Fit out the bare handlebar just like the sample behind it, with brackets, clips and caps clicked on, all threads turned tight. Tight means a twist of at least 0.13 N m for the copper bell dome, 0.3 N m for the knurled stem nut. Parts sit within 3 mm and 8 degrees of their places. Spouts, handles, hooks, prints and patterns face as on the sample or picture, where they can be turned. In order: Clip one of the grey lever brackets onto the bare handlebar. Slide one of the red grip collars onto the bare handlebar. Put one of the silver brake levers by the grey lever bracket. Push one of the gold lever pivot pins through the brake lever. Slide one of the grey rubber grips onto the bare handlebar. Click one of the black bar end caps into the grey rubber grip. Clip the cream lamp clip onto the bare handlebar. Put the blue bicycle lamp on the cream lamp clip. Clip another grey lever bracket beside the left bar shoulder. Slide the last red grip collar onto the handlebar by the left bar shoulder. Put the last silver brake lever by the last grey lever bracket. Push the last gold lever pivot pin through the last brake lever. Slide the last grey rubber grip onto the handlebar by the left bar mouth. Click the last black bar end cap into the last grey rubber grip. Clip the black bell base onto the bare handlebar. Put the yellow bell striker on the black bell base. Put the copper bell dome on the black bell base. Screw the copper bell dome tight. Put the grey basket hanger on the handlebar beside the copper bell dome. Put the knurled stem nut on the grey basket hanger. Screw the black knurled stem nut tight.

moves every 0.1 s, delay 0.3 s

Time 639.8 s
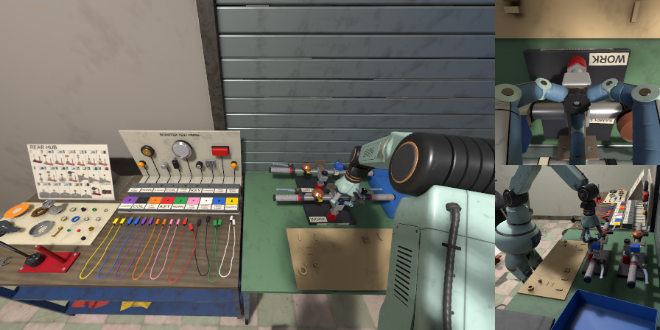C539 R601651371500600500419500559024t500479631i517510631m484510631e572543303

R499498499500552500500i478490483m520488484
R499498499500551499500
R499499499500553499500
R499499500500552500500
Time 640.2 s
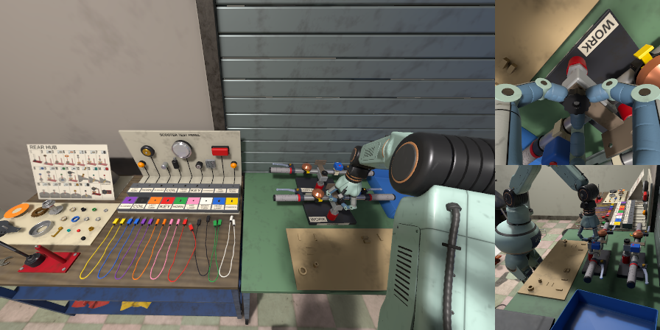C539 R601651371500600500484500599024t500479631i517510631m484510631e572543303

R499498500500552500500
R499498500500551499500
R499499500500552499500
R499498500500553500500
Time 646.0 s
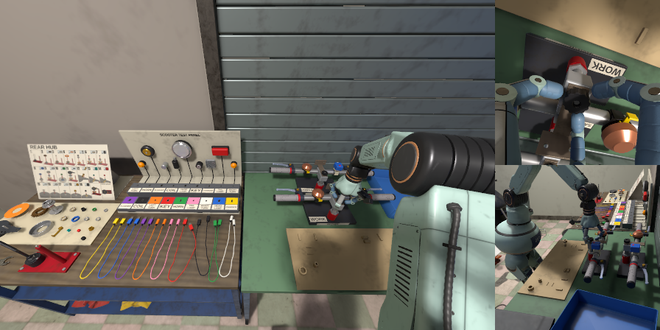C539 R601651371500600500400500510039t500473633i524514632m476514633e573543303

R500500500500452501500
R500500500500469500500
hold
hold
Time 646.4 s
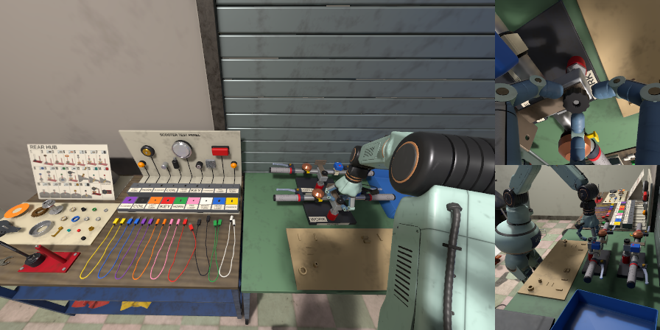C539 R601651370500600500422500437039t500473633i524514632m476514633e572543303

hold
Rt500506500i496498500m504497500
hold
Rt500506500i496498500m504497500
Rt500499500i496498500m505497500
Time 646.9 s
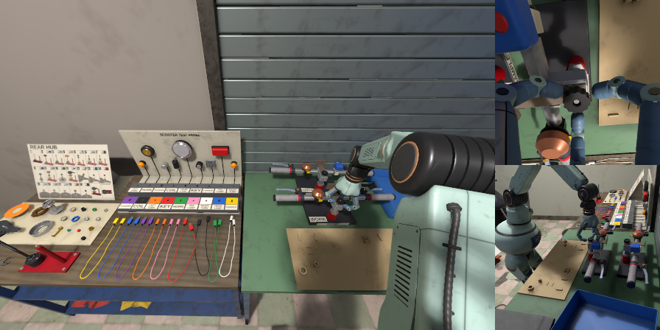C539 R601651370500600499442500419039t500473633i524514632m476514633e572543303

Ri496498500m505497500
Ri498499500m505497500
Rt500503498i496498498m504498497
Rt500511494i488493491m512493490
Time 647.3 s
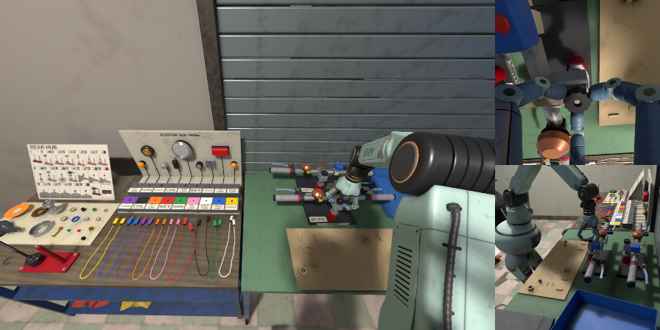C539 R601651371500600499442500419029t500477633i520511633m481511633e572543303

Rt500514492i483490487m517491486
Rm516491488
Ri485491489
Ri484491489
R500499500500511500500
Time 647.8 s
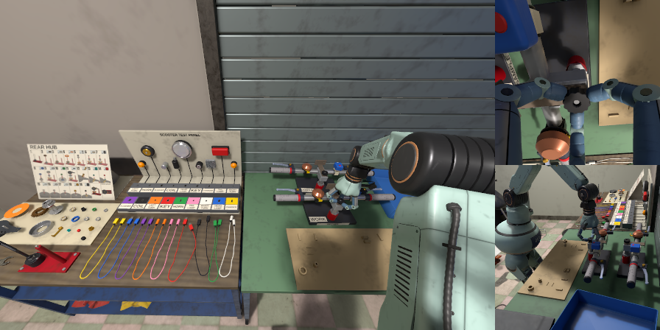C539 R601651370500600499442500419025t500478632i517510631m483509632e572543303

R500499500500532500500t500512493i484490488m516491488
R500499500500547500500i483490488m517490488
R500499500500551500500t500514492i482490486m518489486
R500499500500552500500t500515491i480489484m520488484
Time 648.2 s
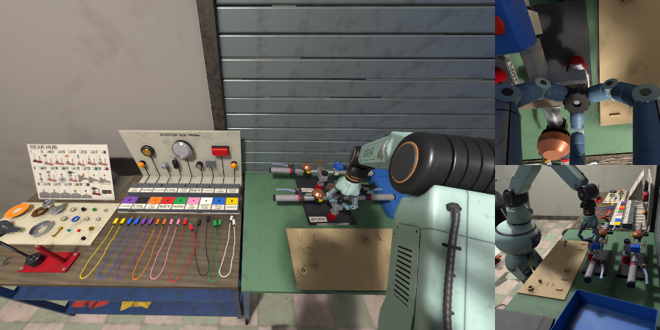C539 R601651370500600499440500420024t500478631i517510631m484509631e572543303

R500499500500553499500t500516490i478488483m520487483
R500498499500552499500
R500498499500552500500
R500498499500551500500m521488483
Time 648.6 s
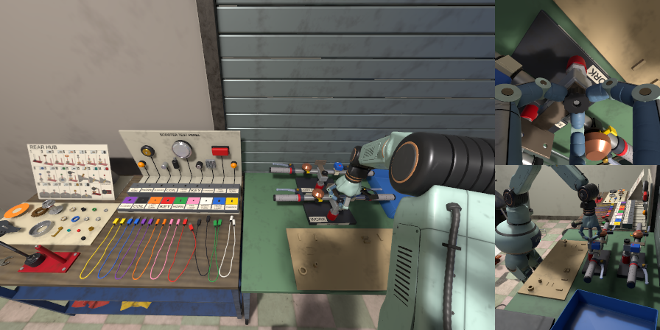C539 R601651371500600500401500485024t500478631i518509631m484509631e573543303

R500498499500552500500
R500498499500552500500
R500498499500553500500
R499498499500552500500
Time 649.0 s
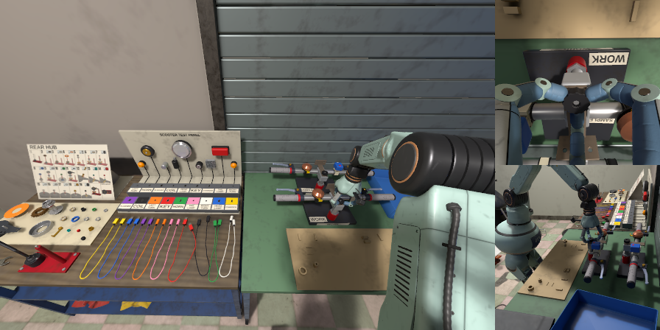C539 R601651371500600500419500559024t500478632i517509631m484509631e572543302

R499498499500553500500i476493483m517483483
R500500500500498500500
R499500500i474496483m514480484
hold
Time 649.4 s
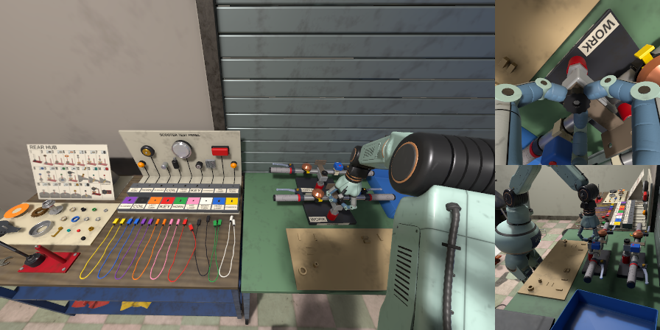C539 R601652371500600500484500599024t500479631i519505631m487513631e572543303

hold
hold
R500499500500503500500
R500499500500506500500
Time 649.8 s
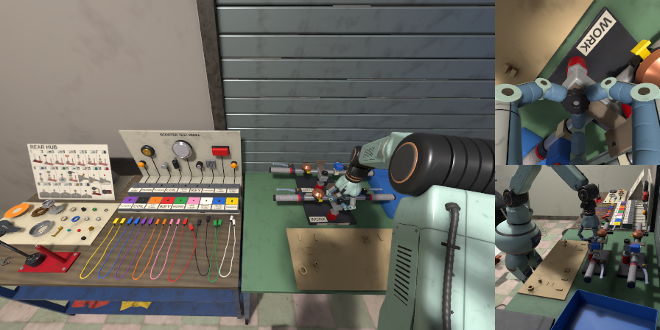C539 R602652371500600500482500598023t500479631i517508631m485511631e573543303

R500500500500507500500
R500499499500507500500
R500499499500507500500
R500500500500508500500i476494483m517481482
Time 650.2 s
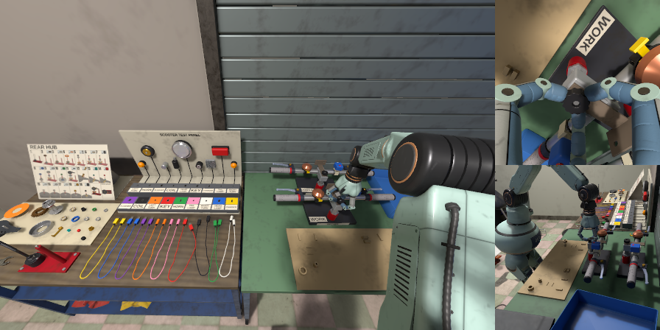C539 R601652371500600500487500599023t500479631i518507631m485511631e573543303

R500499500500506500500
R500499500500504500500
R500500500500504500500
R500499500500504500500i475496483m516480483
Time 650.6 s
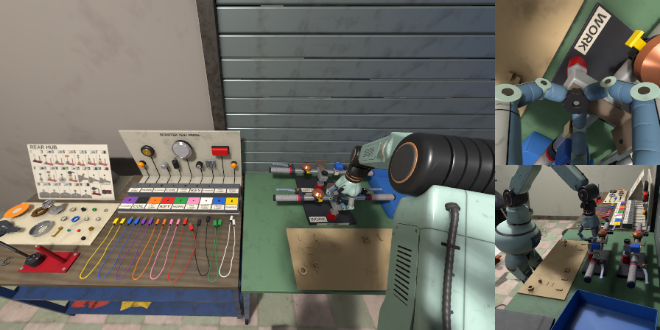C539 R601652371500600500496500600023t500479631i518507631m486511631e573543303

R500499500500504500500
hold
R500499500501503500500m515479482
R500499500501504500500
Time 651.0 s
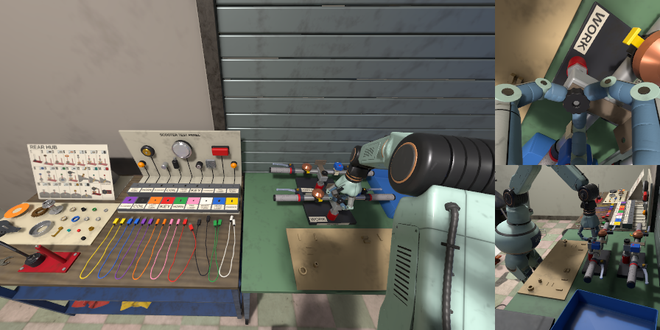C539 R601652371500600499499501600023t500479631i518507631m486511631e573543303

R500499500500504500500
R500500500500504500500i474497483m515478482
R500500500500504500500
R500500500500499500500
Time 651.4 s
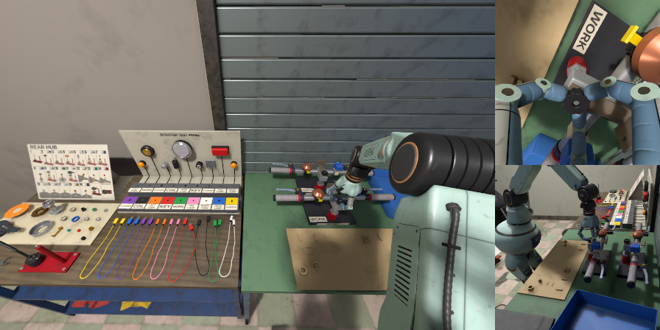C539 R602652371500600500502500600023t500479631i518507631m485511631e573543303

hold
hold
hold
Ri475498483m515478482
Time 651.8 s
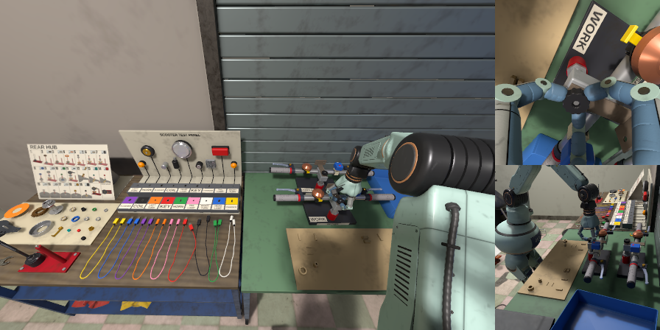C539 R602652371500600500501500600023t500479631i518507631m485510631e573543303

Rt500509495i484498491m510486491
Rt500501500i498499500m502498500
Rt500498500i501501500m499501500
Rt500496500i502502500m497501500
Rt500496499i502503499m496501499
hold
Rt500499500
Ri502502501m497501501
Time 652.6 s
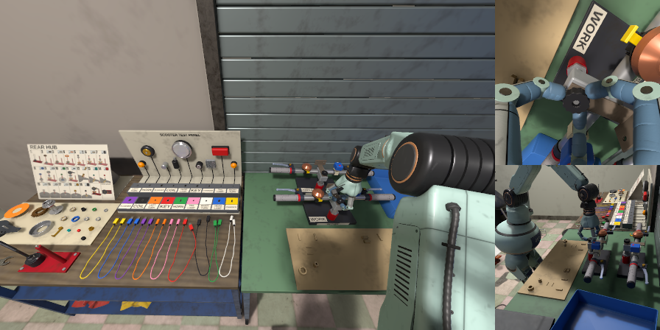C539 R602651371500600500502500600028t500476632i520507632m484513632e573543303

Rt500501501i501503501m497500501
Rm497500501
R500496500
R500489500i501501501
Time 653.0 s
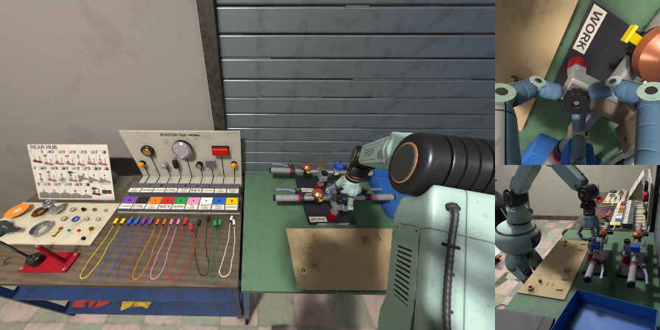C539 R602652371500600500503500600034t500473632i522510631m480513632e573543303

R500483500
R500482500
R500485500
hold
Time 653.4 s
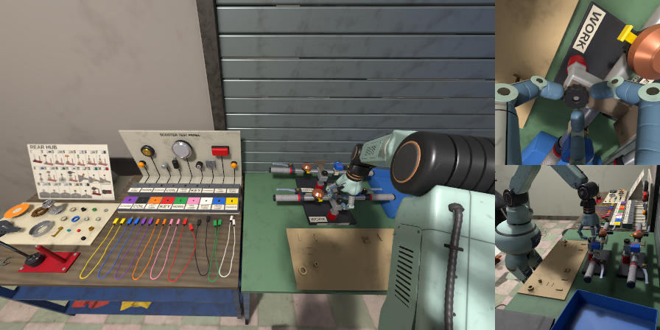C539 R602648371500600500503500600036t500474632i523512632m478513632e572542302

hold
hold
R500500500
R500496496t500493502i509506505m490505506
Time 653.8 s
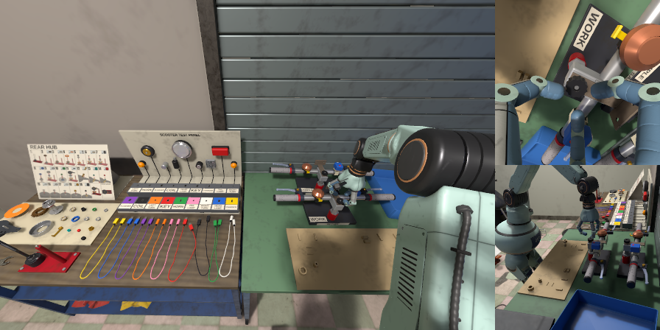C539 R602644371500600500503500600036t500474632i523513633m478513632e572540300

R500487487t500489509i513508512m487507512
R500479479t500484513i513508512m487507512
R501473473m492505507
R501473473
R501477477
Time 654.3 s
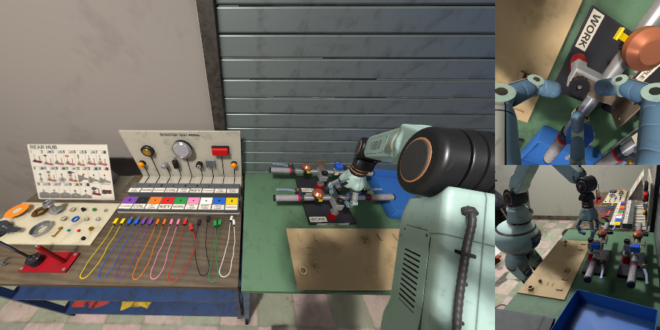C539 R602641369500600500503500600050t500468635i530517638m471517638e571538298

R500485485
R500493493
hold
hold
